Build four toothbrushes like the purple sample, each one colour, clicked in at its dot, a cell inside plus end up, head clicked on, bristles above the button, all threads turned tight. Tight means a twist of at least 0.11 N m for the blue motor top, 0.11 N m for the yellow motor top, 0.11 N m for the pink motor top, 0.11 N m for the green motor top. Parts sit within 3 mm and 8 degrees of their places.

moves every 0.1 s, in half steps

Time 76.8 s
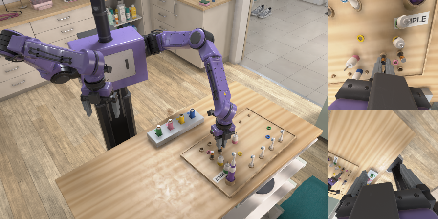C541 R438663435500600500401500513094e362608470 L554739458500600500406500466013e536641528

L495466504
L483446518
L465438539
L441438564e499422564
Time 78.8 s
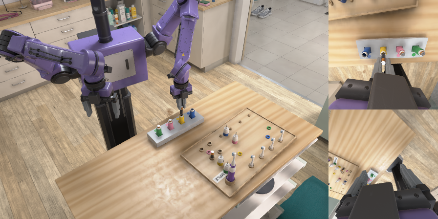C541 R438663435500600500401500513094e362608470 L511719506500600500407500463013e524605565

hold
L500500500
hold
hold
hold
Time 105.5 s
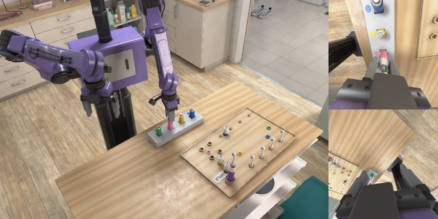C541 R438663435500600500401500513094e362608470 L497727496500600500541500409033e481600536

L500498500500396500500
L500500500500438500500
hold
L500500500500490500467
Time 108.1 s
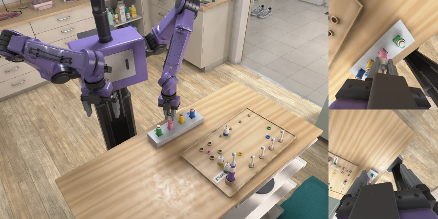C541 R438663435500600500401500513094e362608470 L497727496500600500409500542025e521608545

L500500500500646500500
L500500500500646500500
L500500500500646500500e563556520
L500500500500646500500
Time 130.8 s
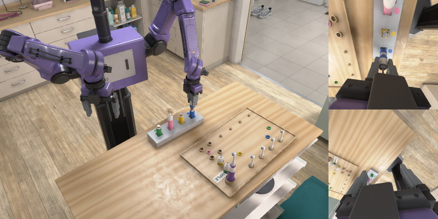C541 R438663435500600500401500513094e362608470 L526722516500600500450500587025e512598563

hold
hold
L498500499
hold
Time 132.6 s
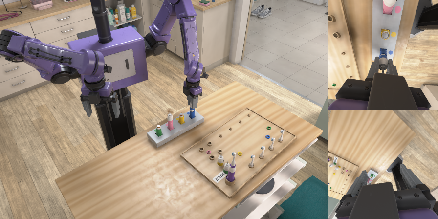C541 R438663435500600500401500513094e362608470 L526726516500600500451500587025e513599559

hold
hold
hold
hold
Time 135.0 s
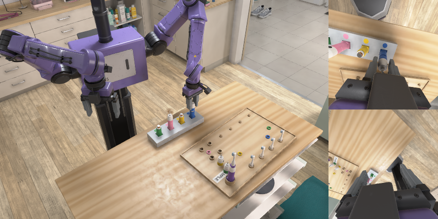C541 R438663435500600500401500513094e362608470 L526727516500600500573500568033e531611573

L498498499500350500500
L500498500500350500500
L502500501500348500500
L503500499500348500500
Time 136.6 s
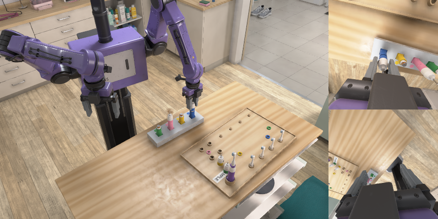C541 R438663435500600500401500513094e362608470 L526727516500600500430500429033e495598543

L500498500500350500500
L500498500500350500500
L500498500498348499500
L500500500500348500500
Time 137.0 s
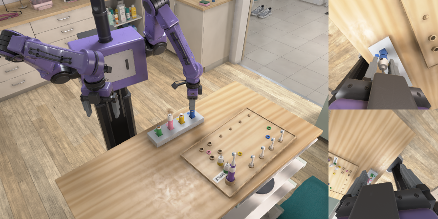C541 R438663435500600500401500513094e362608470 L526727516500600500501500400033e487600537

L500500500500348500500e467512474
L501500498500350500500e483506486
L500500500500350500500e497500498
L500500500498350499500e502500501
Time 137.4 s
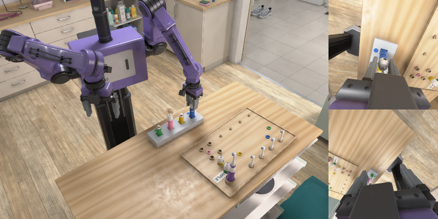C541 R438663435500600500401500513094e362608470 L526727516500600501572500431033e483602534

L500500500498348499500e500500500
L500500500498356499500e500500500
L500500500500392500500
L500500500500436500500
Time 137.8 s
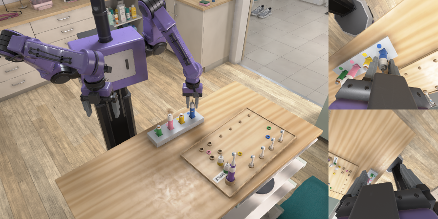C541 R438663435500600500401500513094e362608470 L526727516500600500600500494033e483602534

hold
L500500500500492500467
hold
hold
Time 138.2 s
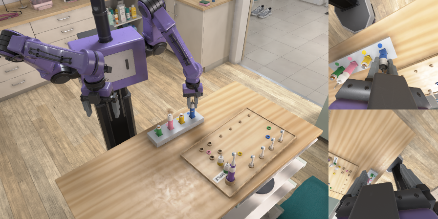C541 R438663435500600500401500513094e362608470 L526727516500600500600500501025e483602533

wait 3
L500500500500542500500
L499500502500586500500
L499500502500626500500
L499500502500642500500
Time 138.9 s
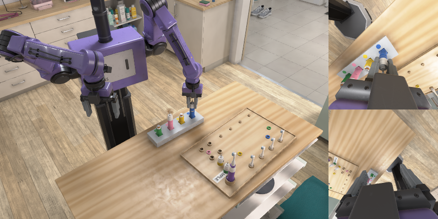C541 R437663435500600500401500513094e362608470 L526727516501600500595499469025e486600536

L500500500502648501500
L500500500502648501500
L500500500502648501500
L500500500500648500500
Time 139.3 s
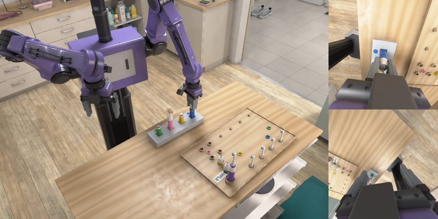C541 R438663435500600500401500513094e362608470 L526727516500600500546500411025e493599541

L500500500500648500500e557496547
L500500500500648500500
L500500500500648500500
L500500500500648500500
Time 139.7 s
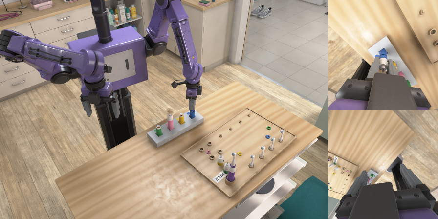C541 R438663435500600500401500513094e362608470 L526727516500600500470500404025e502598548

L500500500502650501500
L500500500502650501500
L500500500500648500500
L500500500500648500500
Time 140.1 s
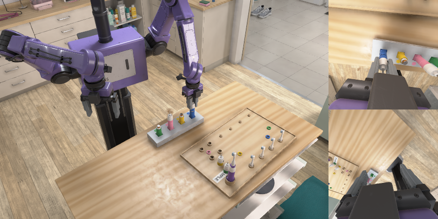C541 R438663435500600500401500513094e362608470 L526727516500600500411500454025e510599555

L500500500500648500500
L500500500500648500500
L500500500500648500500e567530558
L500500500500648500500
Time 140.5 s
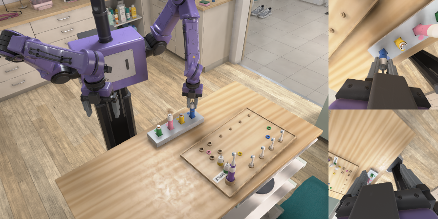C541 R438663435500600500401500513094e362608470 L526727516500600500404500529025e519602562

L500500500500648500500
L500500500500648500500e567550561
L500500500500648500500
L500500500498648499500
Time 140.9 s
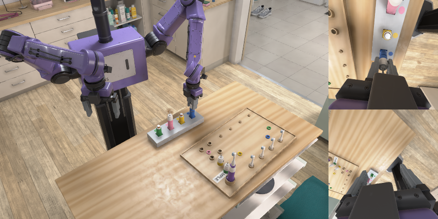C541 R438663435500600500401500513094e362608470 L526727516500600500453499588025e529609571

L498500499498650499500e558562557
L498500499498650499500
L498500499500650500500
L500500500500648500500e546568547
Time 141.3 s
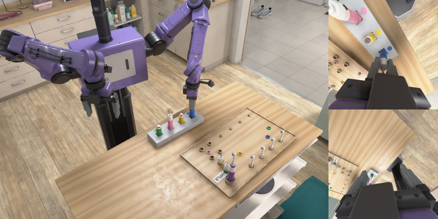C541 R438663435500600500401500513094e362608470 L526727516500600500529500596025e538618579

L500500500500648500500
L500500500500644500500
L499500502500616500500e527554532
L499500502500584500510
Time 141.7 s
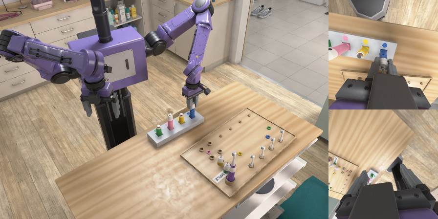C541 R438663435500600500401500513094e362608470 L526727516500600500586500550025e544628585

L499498502500546500508
hold
L500500500500508500500
L498500499500496500500
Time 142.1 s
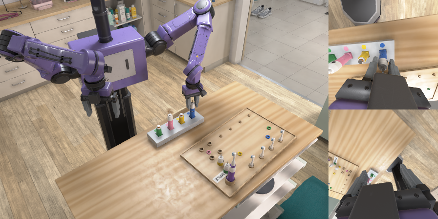C541 R438663435500600500401500513094e362608470 L526727516500600500595500532033e545631586

L498500499500456500500
L500500500500412500500e483462482
L500500500500376500500
L500500500499358502500
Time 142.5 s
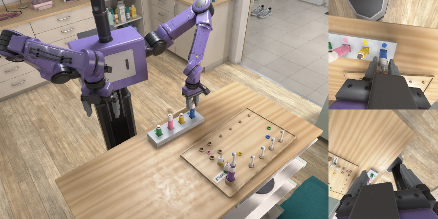C541 R438663435500600500401500513094e362608470 L526727516500600500579500561033e543626584

L500500500500350500500e462436460
L500500500500348500500
L500500500500348500500
L500498500500348500500e449438450
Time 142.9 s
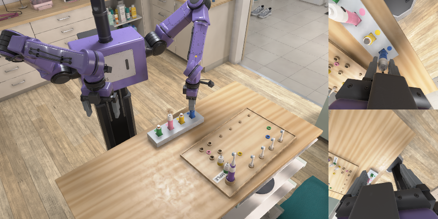C541 R438663435500600500401500513094e362608470 L526727516500600500513500599033e536616578

L500498500500350500500
L500498500500348500500
L500500500500348500500
L500500500500348500500e436454441
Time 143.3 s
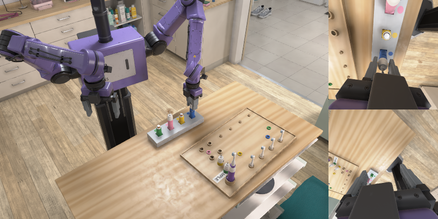C541 R438663435500600500401500513094e362608470 L526727516500600500438500579033e527607569

L500500500500350500500
L500500500500350500500
L500500500500350500500
L500500500500348500500
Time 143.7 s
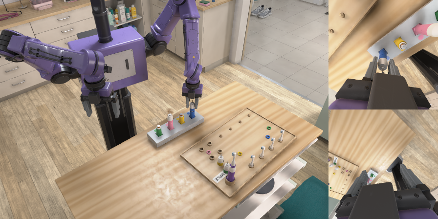C541 R438663435500600500401500513094e362608470 L526727516500600500401500511033e517601560

L501498498500348500500
L501498498500348500500
L501498498500350500500
L502500501500350500500
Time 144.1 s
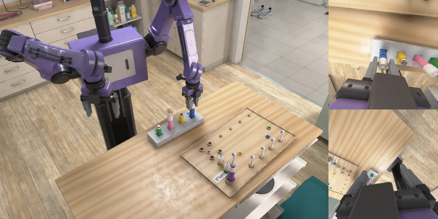C541 R438663435500600500401500513094e362608470 L526727516500600500423500436033e508599552

L502500501500350500500e453496462
L500500500498350499500
L500500500498350499500
L500500500500350500500
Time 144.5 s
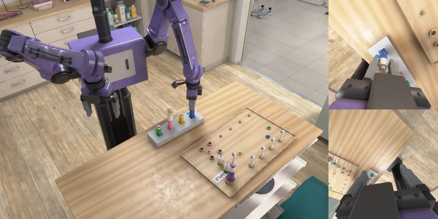C541 R438663435500600500401500513094e362608470 L526727516500600500491500400033e500598546

L500500500500348500500
L500500500499348502500
L500500500500350500500
L500500500498350499500
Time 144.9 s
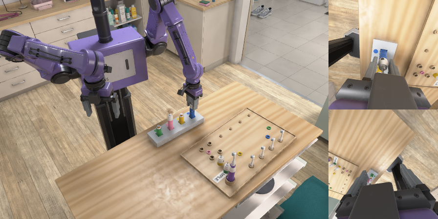C541 R438663435500600500401500513094e362608470 L526727516500600500565500424033e492599540

L500500500500350500500
L500500500500356500500
L500500500500394500500
L500500500498436499500
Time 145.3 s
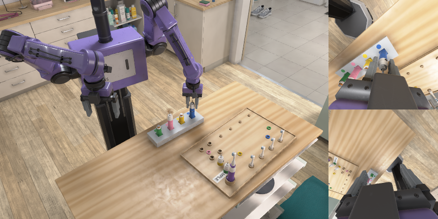C541 R438663435500600500401500513094e362608470 L526727516500600501599500489033e484601534

L500500500
L500500500500492500467
hold
hold
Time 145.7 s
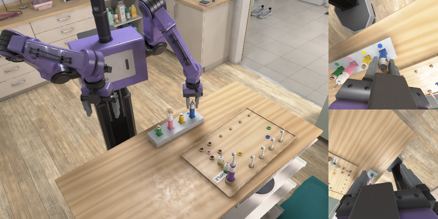C541 R438663435500600500401500513094e362608470 L526727516500600500600500501033e483602533

hold
hold
hold
hold
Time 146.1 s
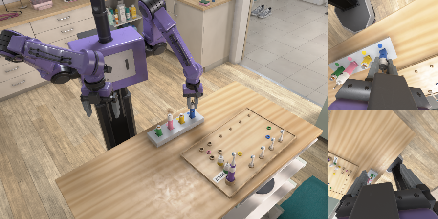C541 R438663435500600500401500513094e362608470 L526727516500600500600500501025e483602533

hold
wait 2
L500500500500542500500
L500500500500586500500
L500500500500626500500
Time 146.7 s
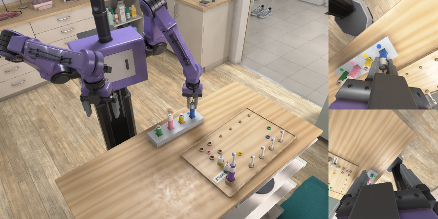C541 R437663435500600500401500513094e362608470 L526727516500600501597500478025e485601534

L500500500499642502500
L500500500499646502500
L500500500500648500500
L500500500500648500500
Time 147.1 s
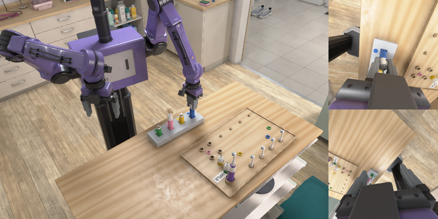C541 R438663435500600500401500513094e362608470 L526727516500600500555500416025e492599540

L500500500500648500500
L500500500500648500500e558494546
L500500500500650500500
L500500500500650500500
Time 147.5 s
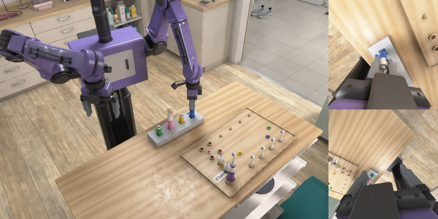C541 R438663435500600500401500513094e362608470 L526727516501600500480500402025e500598546

L500500500500650500500
L500500500500648500500
L500500500502648501500
L500500500502648501500
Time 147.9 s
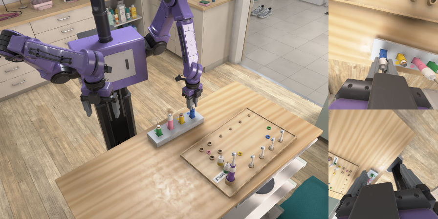C541 R438663435500600500401500513094e362608470 L526727516500600500416500445025e508599553

L500500500500648500500
L500500500500648500500
L500500500500648500500
L500500500500648500500e567532558
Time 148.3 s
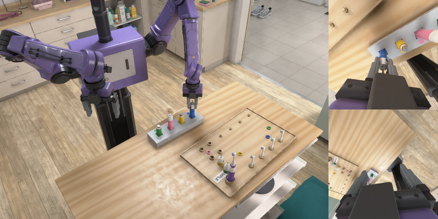C541 R438663435500600500401500513094e362608470 L526727516500600500402500520025e517601560

L500500500500648500500
L500500500500648500500
L500500500500648500500e566550563
L500500500500648500500
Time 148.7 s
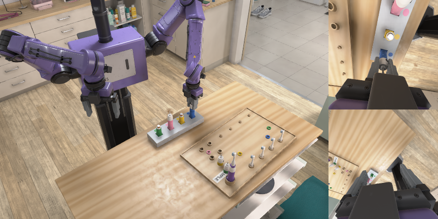C541 R438663435500600500401500513094e362608470 L526728516500600500444500583025e527607569

L498500499500648500500
L498500499500650500500e559564556
L498500499500650500500
L500500500500648500500
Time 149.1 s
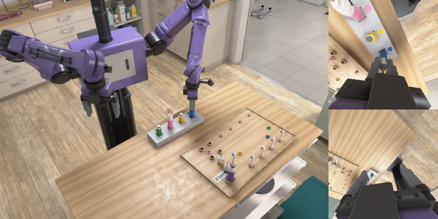C541 R438663435500600500401500513094e362608470 L526728516500600500519499598025e536616577

L499500502500648500500e545568549
L499500502500648500500
L499500502500644500500
L499500502500618500500e526554529
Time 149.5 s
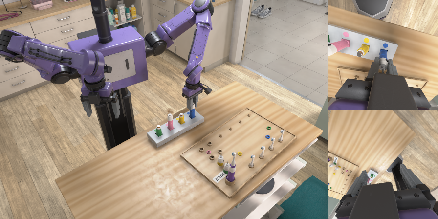C541 R438663435500600500401500513094e362608470 L526728516500600500582500557025e543626584

L500500500500584500510
L500500500500548500508
L500500500500514500500
L500500500500464500500
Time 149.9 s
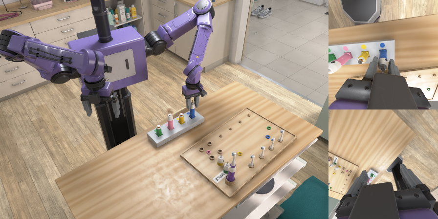C541 R438663435500600500401500513094e362608470 L526728516500600500594500533033e545631586

L498500499500414500500e483464482
L497498501500376500500
L497498501500356500500
L500498500500350500500e462436460
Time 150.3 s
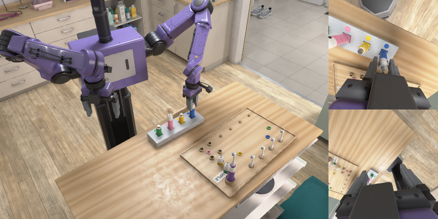C541 R438663435500600500401500513094e362608470 L526728516500600500559500581033e542624583

L500500500499348502500
L500500500499348502500
L500500500499348502500
L500500500500350500500e447440446
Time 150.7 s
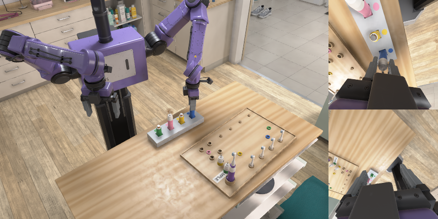C541 R438663435500600500401500513094e362608470 L526728516500600500483500599033e535614576

L500500500500350500500
L500500500500350500500
L500498500500348500500
L502498501500348500500
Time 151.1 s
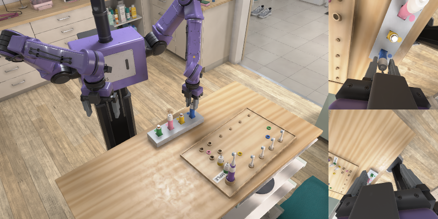C541 R438663435500600500401500513094e362608470 L526728516500600500418500557033e525606567

L502498501500348500500
L501500498500350500500e440472446
L501500498500350500500
L501500498499350502500
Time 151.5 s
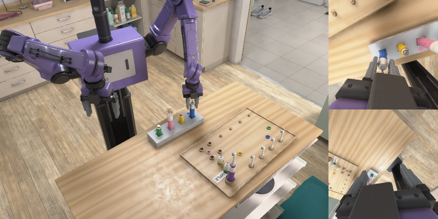C541 R438663435500600500401500513094e362608470 L526728516500600500402500481033e515601558

L502500501499348502500
L500500500500348500500
L500500500500348500500
L500500500500350500500
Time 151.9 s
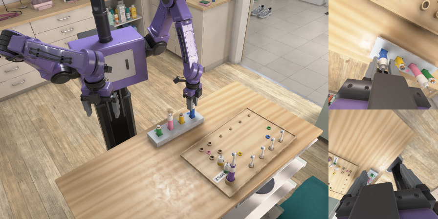C541 R438663435500600500401500513094e362608470 L526728516500600500445500416033e506599551

L500498500500350500500
L500500500500350500500
L500500500500350500500
L500500500500350500500
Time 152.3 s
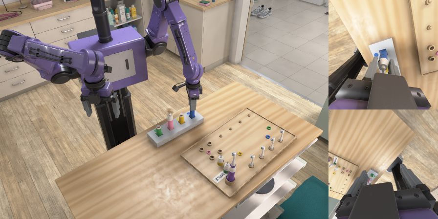C541 R438663435500600500401500513094e362608470 L526728516500600501521501402033e498598544

L500500500498350499500e455506466
L500498500498350499500
L500500500498348499500
L500500500500348500500
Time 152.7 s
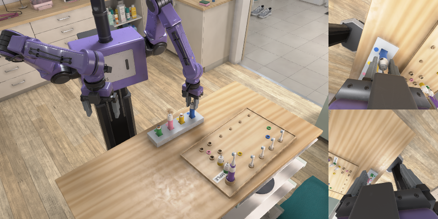C541 R438663435500600500401500513094e362608470 L526728516500600500585500447033e491599539

L500500500499356502500
L500500500499394502500
hold
L500500500500474500500
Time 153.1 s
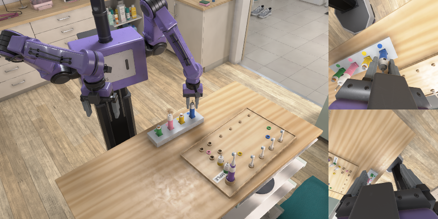C541 R438663435500600500401500513094e362608470 L526728516500600500600500499033e485601534

L500500500500492500467
hold
hold
hold
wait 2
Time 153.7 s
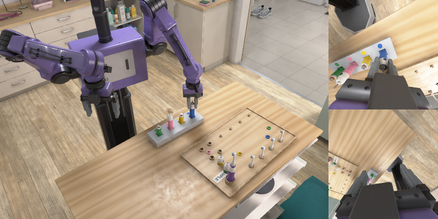C541 R438663435500600500401500513094e362608470 L526728516500600500600500501025e484602534

L500500500500544500500
L500500500500586500500
L500500500500626500500
L500500500500642500500
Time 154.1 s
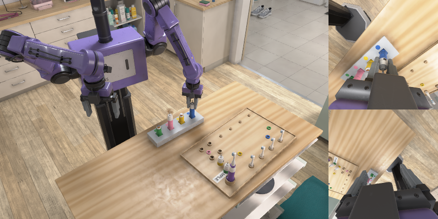C541 R438663435500600500401500513094e362608470 L526728516500600500592500460025e488601536

L500500500500648500500
L500500500500648500500
L500500500500648500500
L500500500500648500500
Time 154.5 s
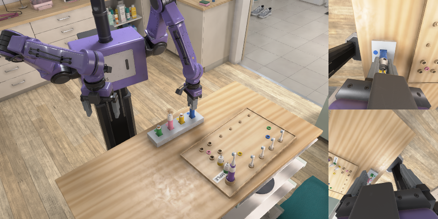C541 R438663435500600500401500513094e362608470 L526728516500600500537500407025e495599542

L500500500500648500500
L500500500500648500500
L500500500500648500500
L500500500500648500500
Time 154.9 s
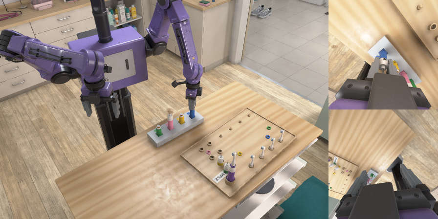C541 R438663435500600500401500513094e362608470 L526728516500600500461500408025e502598547

L500500500500650500500e557506547
L500500500500650500500
L500500500500648500500
L500500500500648500500
